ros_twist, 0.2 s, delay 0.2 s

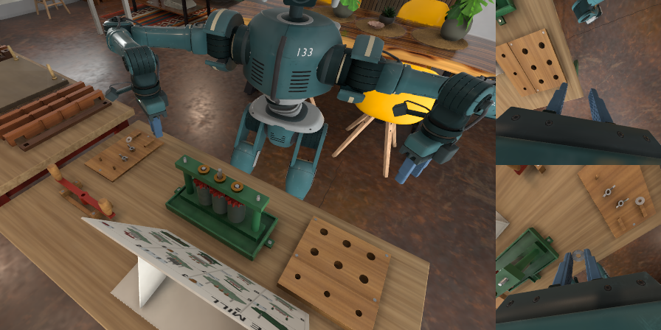R 366 -281 970, 1 0 -100, -55 -84 0, 22. L 308 385 1030, 1 0 -100, -77 64 -1, 41. Base. Camera 846 181 1475, -66 -24 -72, -38 92 5

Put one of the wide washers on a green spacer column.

right_twist: {linear: {x: 0.043, y: 0.231, z: 0.042}, angular: {x: -0.01, y: 0.01, z: 0.11}}
right_gripper: {position: 0.000}
left_twist: {linear: {x: 0.000, y: 0.000, z: 0.000}, angular: {x: 0.00, y: 0.00, z: 0.00}}
left_gripper: {position: 0.041}
cmd_vel: {linear: {x: 0.000, y: 0.000}, angular: {z: 0.00}}
